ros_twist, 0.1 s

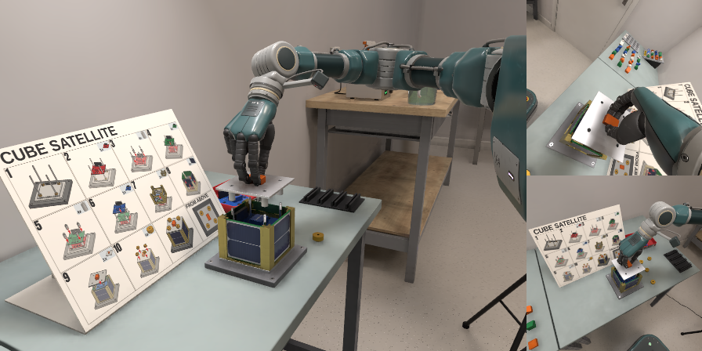R 486 -94 176, 0 1 -100, 21 98 1, 15, tips 15 32 124, 24 61 126, 6 61 125, -10 43 56, -22 42 51. Base. Camera 269 620 420, 26 -91 -31, -96 -27 -1

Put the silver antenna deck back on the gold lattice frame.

twist: {linear: {x: 0.002, y: -0.001, z: -0.019}, angular: {x: 0.00, y: 0.00, z: 0.00}}
gripper: {position: 0.001}
thumb: {thumb_x: 0.000, thumb_y: 0.000, thumb_z: 0.000}
index: {index_x: 0.000, index_y: 0.000, index_z: 0.000}
middle: {middle_x: 0.000, middle_y: 0.000, middle_z: 0.000}
ring: {ring_x: 0.000, ring_y: 0.000, ring_z: 0.000}
little: {little_x: 0.000, little_y: 0.000, little_z: 0.000}
cmd_vel: {linear: {x: 0.000, y: 0.000}, angular: {z: 0.00}}
